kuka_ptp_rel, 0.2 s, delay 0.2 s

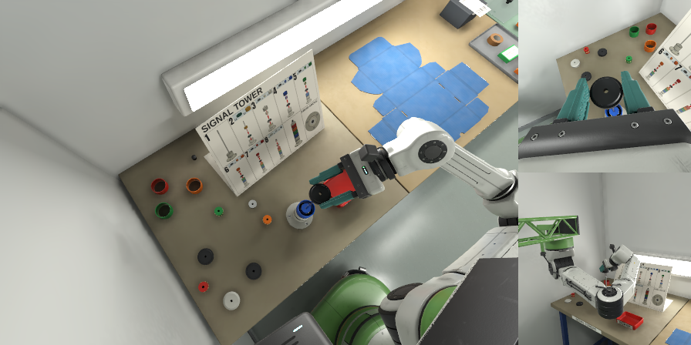R joints 111 79 -83 130 -51 64 -52, 604 -78 295, 35 75 -56, 91 -42 0, 49. Torso joints 354. Base. Camera 602 138 860, 22 -25 -94, -70 -72 2

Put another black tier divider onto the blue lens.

PTP_REL {A1 0.36, A2 -1.13, A3 -1.60, A4 -0.02, A5 -1.51, A6 -0.07, A7 -0.71}
GRIP(43.0)
